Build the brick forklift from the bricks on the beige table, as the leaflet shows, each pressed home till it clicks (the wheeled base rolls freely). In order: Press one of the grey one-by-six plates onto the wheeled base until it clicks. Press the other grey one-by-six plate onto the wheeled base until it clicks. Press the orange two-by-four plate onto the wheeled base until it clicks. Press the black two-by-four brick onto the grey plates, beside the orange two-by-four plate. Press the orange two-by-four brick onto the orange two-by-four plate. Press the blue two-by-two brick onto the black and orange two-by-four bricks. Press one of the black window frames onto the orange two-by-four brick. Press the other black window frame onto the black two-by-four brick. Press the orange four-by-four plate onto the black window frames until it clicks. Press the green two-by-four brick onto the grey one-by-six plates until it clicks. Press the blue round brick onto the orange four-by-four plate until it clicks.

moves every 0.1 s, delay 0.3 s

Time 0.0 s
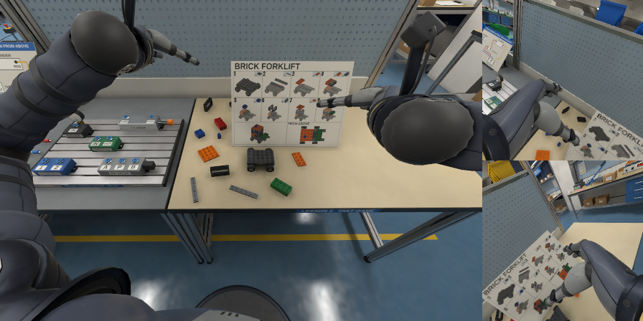C550 R556556340463548580592504540096t515488623i521606624m504606625r487607622l472604602e623528262 L463544370552554567575509435096t515512623i521394624m504394625r487393622l472396602e390562307 E515550

hold
R500498500 L500498500
R500494500e500494500 L500494500e500494500
R500487500e500487500 L500487500e500487500
R500482499e500482500 L500482499e500482500
R500477499e500479499 L500477499e501480501
R500476500e500479499 L500476500e502479502
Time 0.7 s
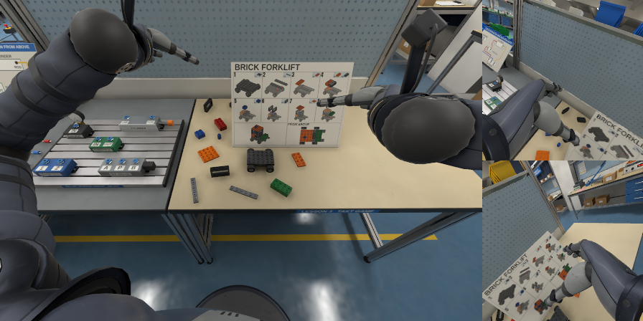C550 R556555340463548580592504540096t515488623i521606624m504606625r487607622l472604602e623529262 L463544370552554567575509435096t515512623i521394624m504394625r487393622l472396602e390562307 E515550

R500479500e500481500 L500479500e501480501
R500480500e500481500 L500481500e500481500
R500481500e500481500 L500482500e500481500
R500481500e500481500 L500481500e500481500
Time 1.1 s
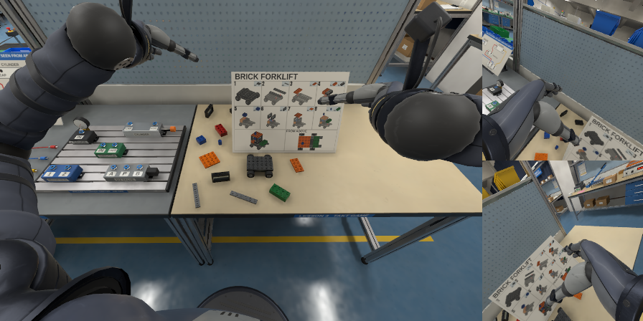C550 R556554340463548580592504540096t515488623i521606624m504606625r487607622l472604602e623528262 L463542370552554567575509435096t515512623i521394624m504394625r487393622l472396602e390562308 E515550

R500482500e500481500 L500481500e500481500
R500482500e500482500 L500482500e500482500
R500483500e500483500 L500483500e500483500
R500483500e500483500 L500483499e500483500
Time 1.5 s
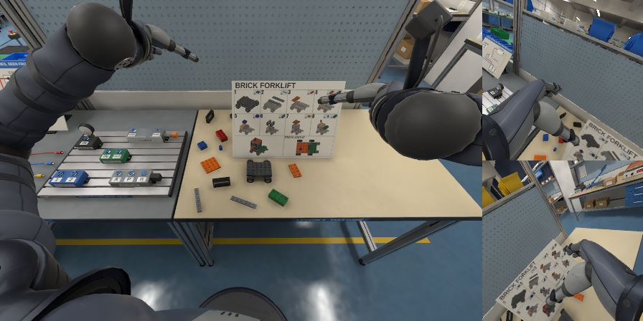C550 R556554340464548580592504539096t515488623i521606624m504606625r487607622l472604602e623528262 L463542370552554567575509435096t515512623i521394624m504394625r487393622l472396602e390562308 E515550

R500483500e500483500 L500483499e500483500
R500482499e500483500 L500482500e500483500
R500482499e500482500 L500482500e500482500
R500482500e500482500 L500482500e500482500
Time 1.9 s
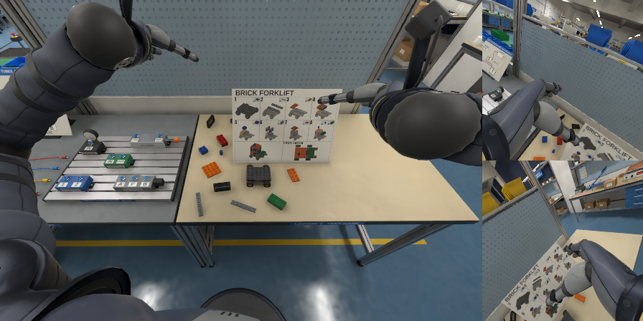C550 R556554340463548580592504539096t515488623i521606624m504606625r487607622l472604602e623527262 L463542370552554567575509435096t515512623i521394624m504394625r487393622l472396602e390561308 E515550

R500483500e500483500 L500483500e500482500
R500483500e500483500 L500483500e500483500
R500484500e500483501 L500484500e500483499
R500488500e501484502 L500488500e498483497
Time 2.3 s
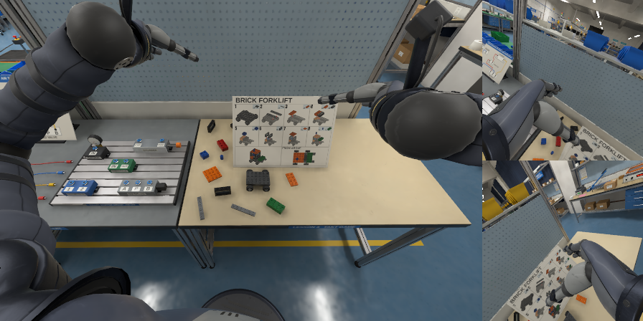C550 R556554340463548580592504540096t515488623i521606624m504606625r487607622l472604602e623528262 L463542370552554567575509435096t515512623i521394624m504394625r487393622l472396602e390562308 E515550

R500494500e500490501 L500493499e499489497
hold
L500500500
hold
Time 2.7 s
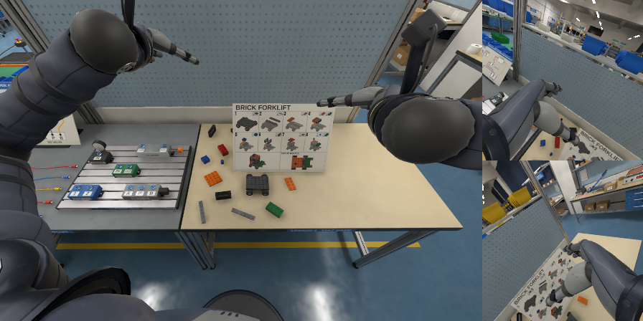C550 R556556340463548580592504540096t515488623i521606624m504606625r487607622l472604602e623528262 L463544370552554567575509435096t515512623i521394624m504394625r487393622l472396602e390562307 E515550

hold
hold
Lm500502500
Li498500500m500519499r500511501l500502501
Li496500500m500544485r500542494l502524507
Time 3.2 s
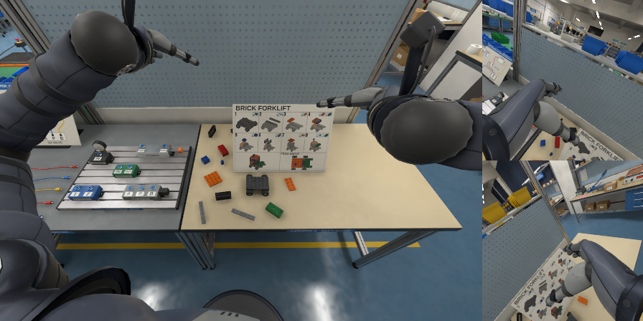C550 R556556340463548580592504540096t515488623i521606624m504606625r487607622l472604602e623528262 L463544370552554567575509435096t515512623i521394624m504394625r487393622l472396602e390562307 E515550

Li495500500m502554462r502563467l506554496
Lm502539457r503549448l507560467
Li498500500m502515471l505536455
Lm501504488l501509467
Lm500501494r500500496l500499486
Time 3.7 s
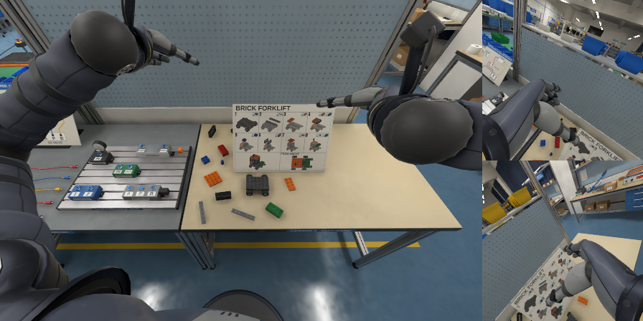C550 R556556340463548580592504540096t515488623i521606624m504606625r487607622l472604602e623528262 L463544370552554567575509435073t515512623i516396624m506453590r489458589l477453595e390562307 E515550

Lt500499500i500501500m500500496r500499495l500499495
L505504500499503501500t500491501i500509501l500499497
L513511499497507502500t500486501i500512501
L520518497495510504500t500486499i500515495
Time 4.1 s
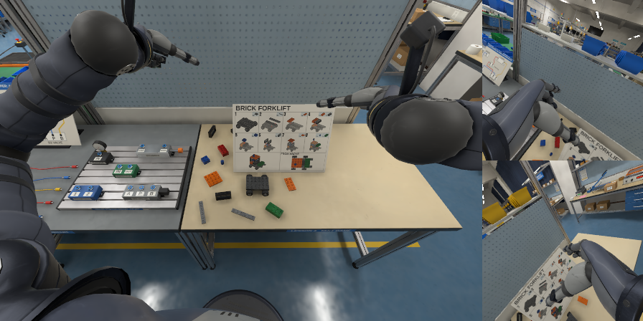C550 R556556340463548580592504540096t515488623i521606624m504606625r487607622l472604602e623528262 L463544370552554567575509435071t515512623i515395624m506457576r490461570l479462562e390562307 E515550

L526522496494514505500t500488493i500514488
L528525494493516505500t500487485i500513484
L528526493493517504500t500490485i501511489
L527526491494518504500t501489490i501510495
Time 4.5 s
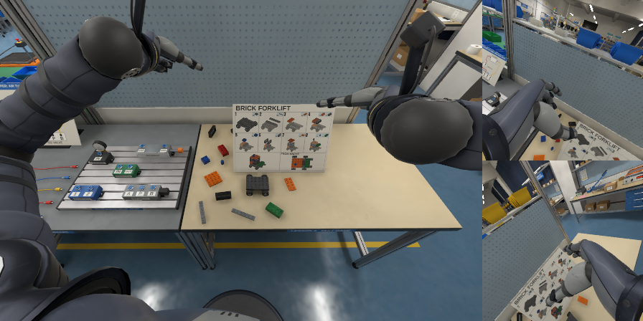C550 R556556340463548580592504539096t515488623i521606624m504606625r487607622l472604602e623528262 L470550369556559557567508426047t515496623i515413622m506456575r490460566l478461560e391564308 E515550

L526526490495518504500t501489496i501509499
L525526489495518503500t501491498e499506498
L524526488495518502500t500498499e500505498
L522527487496518502500e499507497
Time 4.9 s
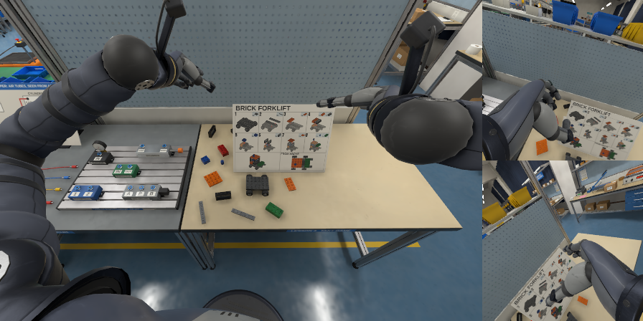C550 R556556340463548580592504540096t515488623i521606624m504606625r487607622l472604602e623528262 L484564364565569532541504409021t516479607i517429608m506456575r490460566l478461560e393568308 E515550

L520526487497518501500t500501500
L517527487498519501500t500501500i500502499
L514528487499519501500t501498499i501504498m500500498r500500499l501500499
L511529488500518502500t501497500i500501500m500500499r500499500l501500500
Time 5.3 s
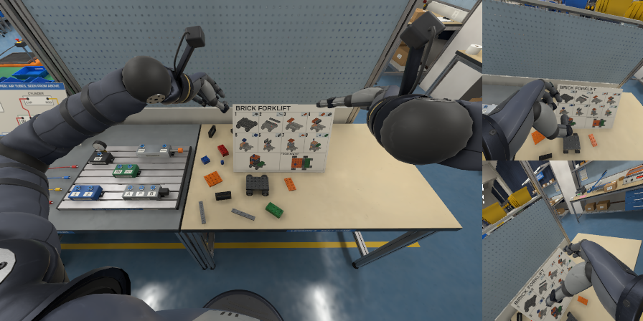C550 R556556340463548580592504540096t515488623i521606624m504606625r487607622l472604602e623528262 L494576358569572509515498401018t516477606i517432608m506456575r490460566l478461560e392571307 E515550

L507531489502518502500t500498500i500501500
L503533491503518502500i500498501m500500501r500500501
L499534492504518503500t500499500
L494534494505517505500
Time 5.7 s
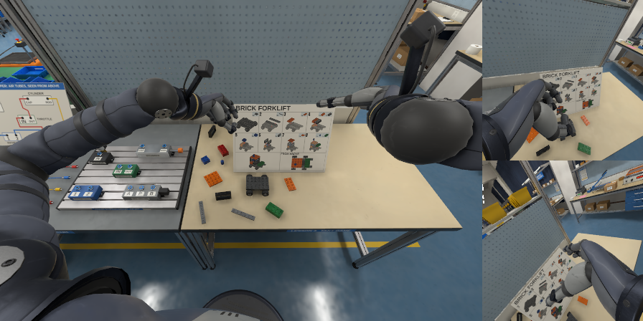C550 R556556340463548580592504540096t515488623i521606624m504606625r487607622l472604602e623528262 L499587352567574492490498401014t517475606i517434607m506456573r490460566l479461559e391575304 E515550

L490535494507516506500
L488535494508516507500
L485535495508516508500
L483534495508515508500
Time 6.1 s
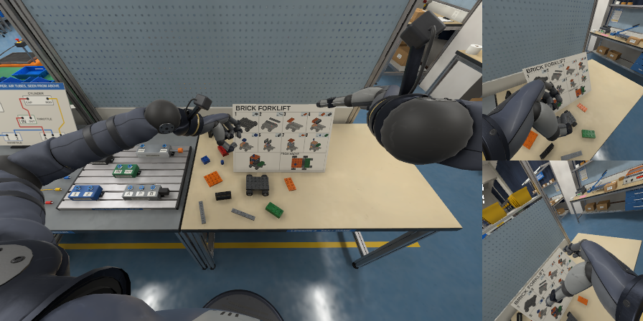C550 R556556340463548580592504540096t515488623i521606624m504606625r487607622l472604602e623528262 L498602349558579480464503407014t517473606i518432608m506456574r490460566l479461560e388576300 E515550

L482534494508515509500
L480535493507515509500
L479535492507515509500
L478536491508515509500e495498494
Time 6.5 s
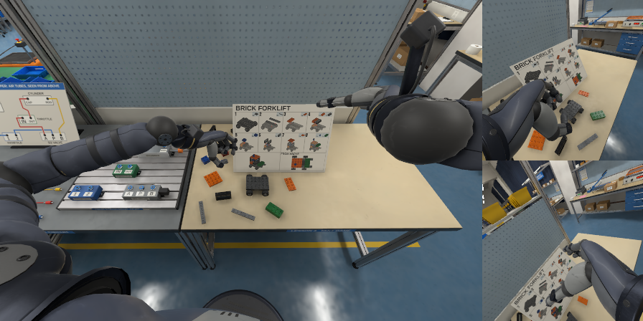C550 R556556340463548580592504540096t515488623i521606624m504606625r487607622l472604602e623528262 L489620346541589478440508421014t517473606i518432608m506456574r490460567l479461560e385577297 E515550

L478536491508516508500
L477539490507516508500
L477542488506516508500
L478544488506516507500
